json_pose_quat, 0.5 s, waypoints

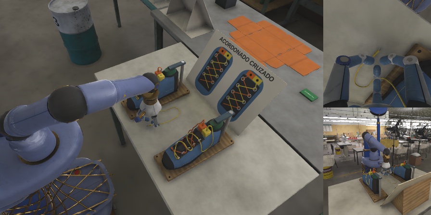R 527 -103 24, -1 0 -100, 6 100 0, 14, tips 0 -16 132, 13 8 132, -13 7 132. Base. Camera 282 -612 856, 31 53 -79, 86 -51 0
{"arm": {"position": [0.527, -0.103, 0.024], "rotation": [0.003, -0.029, -1.000, 0.001], "gripper": 0.014, "thumb": [0.000, -0.016, 0.132], "index": [0.013, 0.008, 0.132], "middle": [-0.013, 0.007, 0.132]}, "base": [0.000, 0.000, 0.000]}

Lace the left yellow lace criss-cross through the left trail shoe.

{"arm": {"position": [0.529, -0.109, -0.003], "rotation": [0.001, -0.129, -0.992, 0.002]}}
